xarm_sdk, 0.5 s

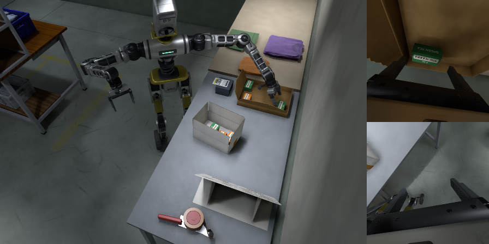R 406 -321 308, 32 11 -94, 34 -94 0, 110. L 370 725 86, 33 42 -85, -79 61 0, 105. Base. Camera 1503 -121 1411, -63 9 -77, 19 98 -4
right.set_servo_cartesian([406.3, -320.8, 307.6, 179.9, -19.9, 19.8])
right.set_gripper_position(849)
left.set_servo_cartesian([370.3, 725.3, 86.2, -179.9, 32.1, -127.7])
left.set_gripper_position(815)
base.move(0.0, 0.0, 0.0)

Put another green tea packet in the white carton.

right.set_servo_cartesian([406.8, -320.6, 307.4, 179.9, -19.9, 19.8])
left.set_servo_cartesian([392.3, 751.0, 33.4, -179.8, 31.9, -127.2])
left.set_gripper_position(776)
base.move(-0.1, 0.0, 0.0)
